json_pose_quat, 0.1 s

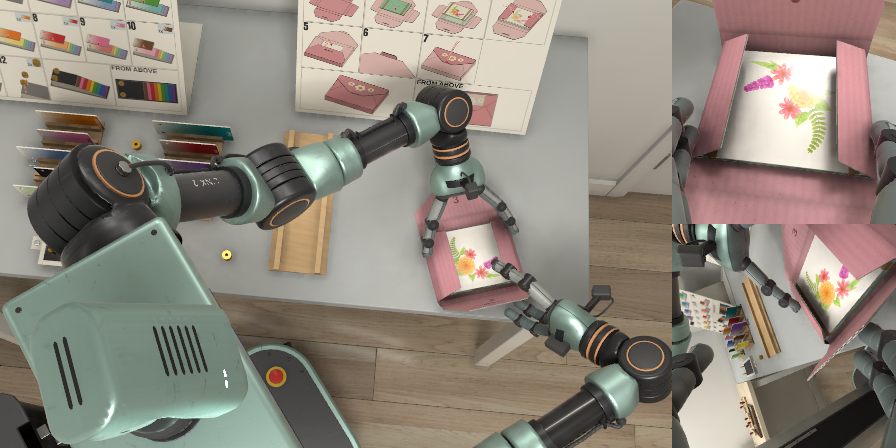R 520 -48 128, -23 83 -51, 13 -49 -86, 108, tips 0 -63 145, 12 62 146, -12 61 147. L 546 70 31, -16 -72 -67, -96 27 -7, 126, tips 0 75 146, 12 -74 146, -12 -74 147. Base. Camera 148 -126 1308, 16 25 -95, 85 -53 0
{"right": {"position": [0.520, -0.048, 0.128], "rotation": [0.492, -0.860, -0.115, 0.068], "gripper": 0.108, "thumb": [0.000, -0.063, 0.145], "index": [0.012, 0.062, 0.146], "middle": [-0.012, 0.061, 0.147]}, "left": {"position": [0.546, 0.070, 0.031], "rotation": [0.303, 0.542, -0.737, 0.267], "gripper": 0.126, "thumb": [0.000, 0.075, 0.146], "index": [0.012, -0.074, 0.146], "middle": [-0.012, -0.074, 0.147]}, "base": [0.000, 0.000, 0.000]}

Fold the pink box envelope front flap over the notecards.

{"right": {"position": [0.525, -0.035, 0.136], "rotation": [0.493, -0.860, -0.116, 0.068], "gripper": 0.107, "index": [0.012, 0.060, 0.146], "middle": [-0.012, 0.062, 0.147]}, "left": {"position": [0.546, 0.070, 0.030], "rotation": [0.302, 0.541, -0.737, 0.268], "thumb": [0.000, 0.073, 0.147], "middle": [-0.012, -0.072, 0.147]}}
